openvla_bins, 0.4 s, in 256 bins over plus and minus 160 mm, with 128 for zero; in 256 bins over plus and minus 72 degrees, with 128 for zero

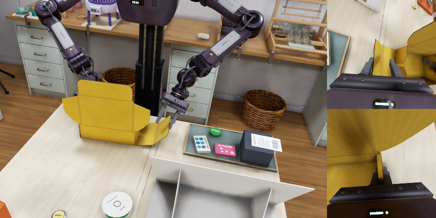R -335 81 1200, -14 99 7, -99 -14 6, 9. L 3 60 1180, -44 90 4, -89 -43 -16, 46. Base. Camera 804, 8 -82 -57

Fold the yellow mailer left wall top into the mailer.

128 128 128 128 128 128 17 124 125 126 127 134 120 0 128 128 128
